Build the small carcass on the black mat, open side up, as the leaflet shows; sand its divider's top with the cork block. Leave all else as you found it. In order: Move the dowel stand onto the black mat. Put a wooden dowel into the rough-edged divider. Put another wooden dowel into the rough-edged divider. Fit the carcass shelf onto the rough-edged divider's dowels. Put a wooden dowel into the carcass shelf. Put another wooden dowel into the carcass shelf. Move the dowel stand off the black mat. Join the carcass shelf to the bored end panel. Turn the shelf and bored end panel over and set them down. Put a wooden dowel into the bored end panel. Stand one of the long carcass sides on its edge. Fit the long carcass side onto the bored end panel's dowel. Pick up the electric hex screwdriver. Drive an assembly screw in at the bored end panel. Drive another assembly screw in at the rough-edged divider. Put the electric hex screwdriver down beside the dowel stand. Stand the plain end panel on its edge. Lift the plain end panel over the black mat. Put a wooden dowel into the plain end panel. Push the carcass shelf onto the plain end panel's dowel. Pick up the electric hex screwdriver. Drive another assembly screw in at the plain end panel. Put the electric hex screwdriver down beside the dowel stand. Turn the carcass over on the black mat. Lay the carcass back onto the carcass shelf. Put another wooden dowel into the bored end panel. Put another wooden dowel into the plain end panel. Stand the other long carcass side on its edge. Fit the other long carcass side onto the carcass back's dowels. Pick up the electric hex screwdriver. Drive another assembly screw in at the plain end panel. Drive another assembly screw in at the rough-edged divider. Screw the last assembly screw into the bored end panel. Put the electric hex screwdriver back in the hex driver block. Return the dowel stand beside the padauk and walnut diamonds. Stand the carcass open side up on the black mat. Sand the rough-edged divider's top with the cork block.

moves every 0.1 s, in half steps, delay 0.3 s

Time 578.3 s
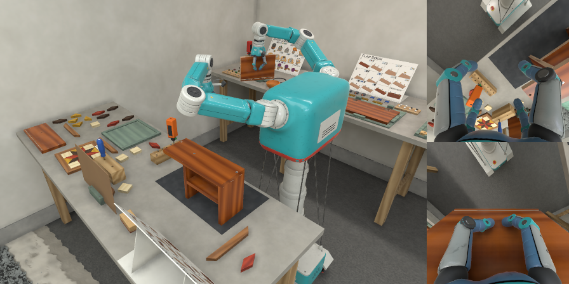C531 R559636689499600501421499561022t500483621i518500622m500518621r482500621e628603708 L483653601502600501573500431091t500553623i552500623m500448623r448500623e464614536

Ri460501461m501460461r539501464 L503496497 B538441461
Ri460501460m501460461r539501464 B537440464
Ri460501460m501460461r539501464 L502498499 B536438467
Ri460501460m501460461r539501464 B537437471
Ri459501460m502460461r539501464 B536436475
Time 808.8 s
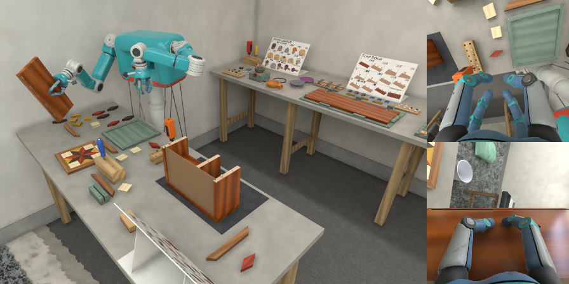C531 R275650635458535416437423499021t500483621i518500622m500518622r482500621e292678736 L402652637500600500403500524030t500522623i521500623m500478623r478500623e472617634

R522480493508482558500e462480511
R524478494508482558500
R524478494508480556500
R518484494510482556500
R509488498508488558500
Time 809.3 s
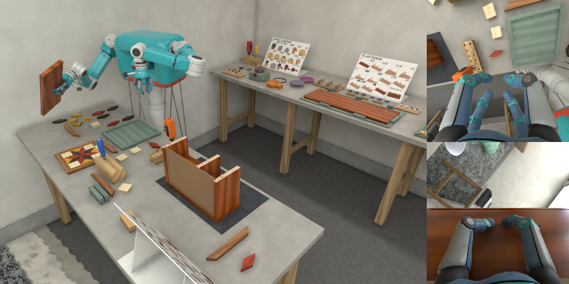C531 R281645632459519411488402485021t500483621i518500622m500518622r482500621e282673739 L402652637500600500403500524030t500522623i521500623m500478623r478500623e472617634

R504494501508492558500
R501496502508492558500
R501494502507494551500e470472513
R501496504505496543500
R501494504503496528500
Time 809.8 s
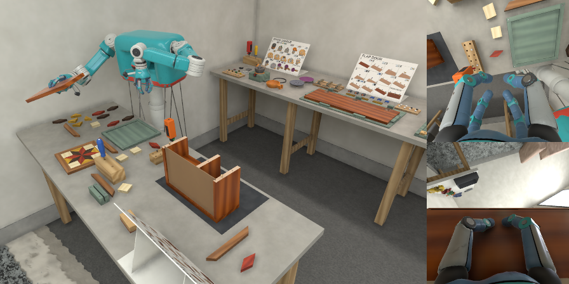C531 R284643631464506407544413478021t500483621i518500622m500518622r482500621e273666742 L402652637500600500403500524030t500522623i521500623m500478623r478500623e472617634

R501494502
hold
hold
hold
hold
